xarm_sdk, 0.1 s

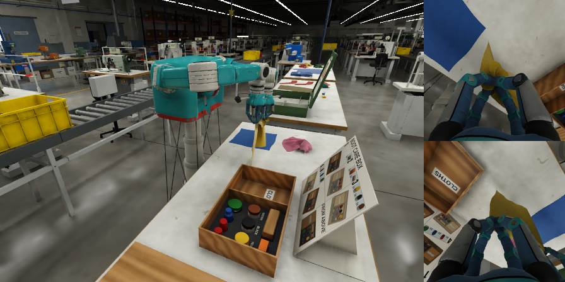R 425 -150 274, 0 1 -100, -2 100 1, 0, tips 0 -5 124, 4 0 121, 0 8 125, -7 0 123. L 424 37 229, 1 1 -100, 100 3 1, 3, tips 0 7 119, 8 0 119, 0 -10 120, -9 0 120. Base. Camera 676 -1057 616, -41 80 -43, 89 46 -1
right.set_servo_cartesian([425.0, -149.8, 273.9, 179.5, 0.3, -179.0])
right.set_gripper_position(0)
right.move_thumb(0.0, -5.2, 124.1)
right.move_index(4.3, 0.0, 120.6)
right.move_middle(0.0, 7.9, 125.3)
right.move_ring(-7.0, 0.0, 123.3)
left.set_servo_cartesian([423.5, 37.4, 229.5, 179.6, -0.5, 91.5])
left.set_gripper_position(19)
left.move_thumb(0.0, 6.6, 119.1)
left.move_index(8.3, 0.0, 119.4)
left.move_middle(0.0, -9.6, 119.8)
left.move_ring(-9.2, 0.0, 119.6)
base.move(0.0, 0.0, 0.0)

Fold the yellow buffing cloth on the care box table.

right.set_servo_cartesian([422.6, -149.2, 269.9, 179.5, 0.3, -179.0])
right.move_thumb(0.0, 19.0, 105.8)
right.move_index(-21.4, 0.0, 99.7)
right.move_middle(0.0, -26.1, 95.4)
right.move_ring(25.0, 0.0, 97.1)
left.set_servo_cartesian([421.7, 37.2, 225.5, 179.7, -0.5, 91.5])
left.set_gripper_position(0)
left.move_thumb(0.0, -5.8, 110.8)
left.move_index(-13.8, 0.0, 103.4)
left.move_middle(0.0, 13.4, 103.5)
left.move_ring(12.5, 0.0, 104.2)
